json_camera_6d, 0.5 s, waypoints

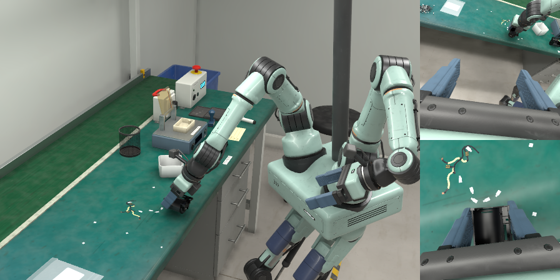R -124 189 1802, -51 64 57, 43 -38 82, 57. L 264 126 1383, -78 30 55, 38 -47 80, 94. Camera 1774, 4 -90 -44
{"right": {"position": [-0.124, 0.189, 1.802], "rotation": [-0.743, -0.664, 0.082, 0.430, -0.380, 0.819], "gripper": 0.057}, "left": {"position": [0.264, 0.126, 1.383], "rotation": [-0.499, -0.829, -0.252, 0.382, -0.471, 0.795], "gripper": 0.094}}

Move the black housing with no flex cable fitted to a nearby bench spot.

{"right": {"position": [-0.122, 0.197, 1.816], "rotation": [-0.709, -0.691, 0.141, 0.507, -0.360, 0.784], "gripper": 0.051}, "left": {"position": [0.264, 0.126, 1.383], "rotation": [-0.499, -0.829, -0.252, 0.382, -0.471, 0.795], "gripper": 0.094}}
